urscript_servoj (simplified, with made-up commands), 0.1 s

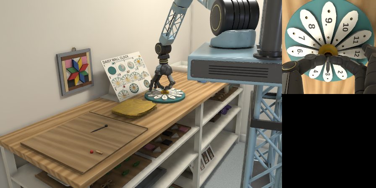R joints 62 66 14 87 -27 33 -18, 499 -573 57, -3 1 -100, 97 -26 -3, 8, tips 0 -19 159, 30 94 176, 0 13 160, -30 94 176. Torso joints 743. Base. Camera 4 1023 583, 37 -87 -32, -93 -38 -3
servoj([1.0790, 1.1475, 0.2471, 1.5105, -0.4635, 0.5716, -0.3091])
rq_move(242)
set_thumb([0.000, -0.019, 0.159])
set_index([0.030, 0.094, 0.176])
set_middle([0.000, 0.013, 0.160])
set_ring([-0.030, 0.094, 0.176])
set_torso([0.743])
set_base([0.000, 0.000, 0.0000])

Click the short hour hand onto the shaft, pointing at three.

servoj([1.0794, 1.1489, 0.2473, 1.5092, -0.4634, 0.5714, -0.3103])
rq_move(239)
set_thumb([0.000, -0.020, 0.159])
set_index([0.030, 0.095, 0.176])
set_middle([0.000, 0.014, 0.160])
set_ring([-0.030, 0.094, 0.177])
set_base([0.000, 0.000, 0.0001])
